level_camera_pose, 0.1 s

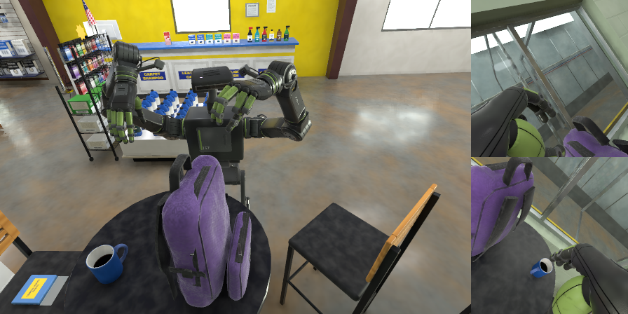R -321 348 650, 0 100 0, -3 0 -100, 96, tips 15 -12 123, 21 106 124, 4 106 125, -13 107 122, -28 104 102. L -36 256 499, -50 70 -51, 40 71 58, 42, tips 15 -18 124, 24 -75 125, 6 -75 125, -10 -40 66, -21 -39 60. Camera 744, -2 58 81, 100 4 0
R420587413500600500497500400096t500500500i500500500m500500500r500500500l500500500 L491564375450570449540571558042t500500500i500500500m500500500r500500500l500500500

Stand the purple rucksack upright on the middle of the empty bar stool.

L482566368440560446540580545042
